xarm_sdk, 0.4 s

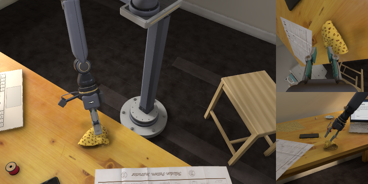R 591 207 78, 27 51 -81, -45 -68 -58, 33. Camera 855 572 827, -50 -38 -77, -66 75 6
arm.set_servo_cartesian([591.3, 207.0, 78.4, -144.6, 2.8, -31.6])
arm.set_gripper_position(296)

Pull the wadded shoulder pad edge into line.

arm.set_servo_cartesian([604.4, 188.0, 77.1, -170.9, 3.6, -64.8])
arm.set_gripper_position(478)
